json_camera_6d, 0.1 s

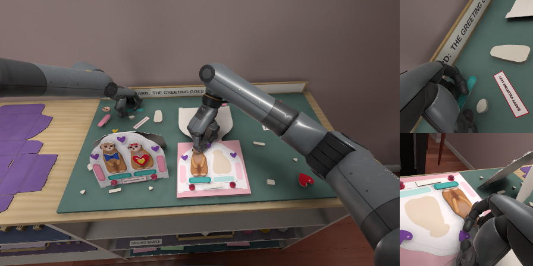R 24 41 652, 19 74 65, -79 50 -34, 5, tips 17 30 108, 25 59 109, 6 44 68, -13 42 60. L -271 -78 759, -6 72 69, -45 59 -66, 13, tips 18 -26 107, 26 -67 109, 6 -44 75, -13 -40 67. Base. Camera 555, 0 -63 -77
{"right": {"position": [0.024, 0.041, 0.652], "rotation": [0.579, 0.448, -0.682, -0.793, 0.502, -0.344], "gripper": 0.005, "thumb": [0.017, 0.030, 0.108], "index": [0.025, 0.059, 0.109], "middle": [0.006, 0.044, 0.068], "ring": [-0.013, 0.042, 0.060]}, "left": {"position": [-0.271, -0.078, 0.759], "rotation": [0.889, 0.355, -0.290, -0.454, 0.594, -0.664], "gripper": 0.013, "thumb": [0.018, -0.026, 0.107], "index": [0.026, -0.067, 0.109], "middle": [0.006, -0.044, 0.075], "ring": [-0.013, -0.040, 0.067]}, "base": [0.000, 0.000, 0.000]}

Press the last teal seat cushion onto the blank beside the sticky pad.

{"right": {"position": [0.024, 0.041, 0.652], "rotation": [0.579, 0.447, -0.682, -0.793, 0.504, -0.343], "gripper": 0.000, "thumb": [0.018, 0.033, 0.107], "index": [0.025, 0.056, 0.107], "middle": [0.006, 0.044, 0.068], "ring": [-0.013, 0.042, 0.060]}, "left": {"position": [-0.284, -0.072, 0.753], "rotation": [0.889, 0.354, -0.290, -0.454, 0.592, -0.667], "gripper": 0.013, "thumb": [0.018, -0.026, 0.107], "index": [0.026, -0.067, 0.109], "middle": [0.006, -0.044, 0.075], "ring": [-0.013, -0.040, 0.066]}, "base": [0.000, 0.000, 0.000]}
